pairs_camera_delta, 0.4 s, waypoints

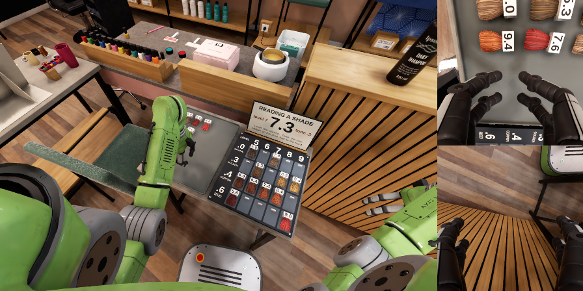R 554 210 601, 0 55 83, -98 -15 10, 126, tips 18 -74 147, 18 74 147, -18 74 147, -18 -74 147. L -134 43 734, 1 56 83, 40 -76 51, 22, tips 19 19 147, 18 -19 147, -18 -20 146, -18 19 147. Base. Head 10 56. Camera 692, 0 -55 -83

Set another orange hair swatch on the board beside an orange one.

R: position x=+0 y=+0 z=+0 rotation rx=+0.0 ry=+0.1 rz=+0.0 | L: position x=-57 y=-9 z=+21 rotation rx=+0.2 ry=-0.5 rz=+0.3 grip=+1 thumb thumb_x=+0 thumb_y=+0 thumb_z=+0 index index_x=+0 index_y=+0 index_z=+0 middle middle_x=+0 middle_y=+1 middle_z=+0 ring ring_x=+0 ring_y=+0 ring_z=+0 | base forward=+0 left=+0 turn_left=+0.0
